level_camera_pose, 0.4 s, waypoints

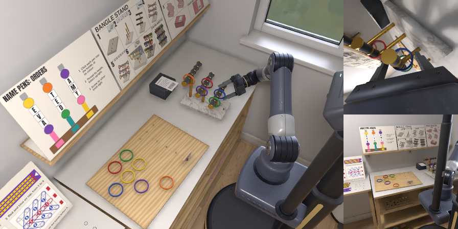R 284 1183 1137, -91 30 -30, 36 91 -19, 76. Base. Camera 2078, 0 77 64, 100 0 0
R571796534409530470536591481076 B500500500

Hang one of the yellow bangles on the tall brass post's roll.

R574793518409524466527596496076
